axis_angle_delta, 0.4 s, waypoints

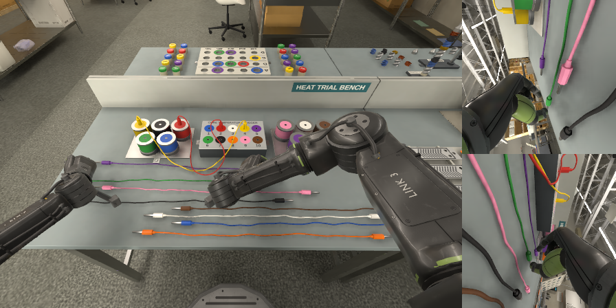R 472 -114 31, 12 -78 -62, 99 10 6, 16, tips 15 25 125, 15 68 126, 6 44 74, -10 40 66, -22 39 60. L 468 503 31, 9 78 -62, -100 8 -5, 16, tips 15 -25 124, 15 -68 125, 7 -44 75, -10 -40 66, -21 -39 60. Base. Head 0 50. Camera 100 3 591, 64 0 -77, 0 -100 0

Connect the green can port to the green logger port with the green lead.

right position: 0.1 -0.1 -1.6; gripper: 0.6; thumb: 0.0 0.7 0.0; index: 0.0 -0.7 0.0; middle: 0.0 0.0 0.0; ring: 0.0 0.0 0.1; little: 0.0 0.0 0.0
left position: 0.1 -0.2 -1.6; rotation: 0.66 0.07 -0.75 0.7; gripper: 0.9; thumb: 0.0 -0.4 0.0; index: 0.0 0.6 0.0; middle: 0.0 0.0 0.0; ring: 0.0 0.0 0.0; little: 0.0 0.0 -0.1
base: 0.0 0.0 0.0
